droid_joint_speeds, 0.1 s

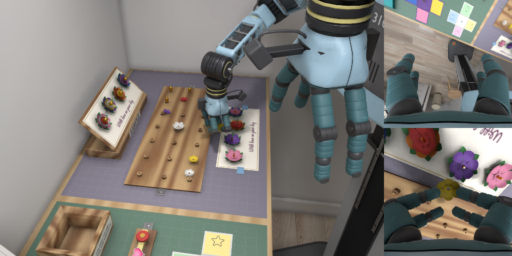R joints -10 64 -26 124 -133 78 129, 307 -297 32, 1 0 -100, -5 100 0, 22, tips 19 -18 109, 19 20 109, -19 14 108, -19 -15 108. L joints 140 63 -105 124 -54 103 -28, 330 220 440, 0 0 -100, 0 -100 0, 112, tips 19 66 131, 19 -66 131, -19 -66 131, -19 66 131. Torso joints 786. Base. Camera 534 523 715, -15 -77 -62, -98 20 -2

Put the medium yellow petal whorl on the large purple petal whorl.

[-0.06, -0.05, -0.16, 0.09, -0.14, -0.01, -0.08, 0.94, 0.000, 0.000, 0.000, 0.000, 0.000, 0.000, 0.000, -0.010, 0.000, 0.000, 0.000, 0.000, 0.00, -0.01, 0.00, -0.01, 0.00, 0.00, 0.00, 0.00, 0.000, 0.000, 0.000, 0.000, 0.000, 0.000, 0.000, 0.000, 0.000, 0.000, 0.000, 0.000, 0.000, 0.000, 0.000, 0.00]
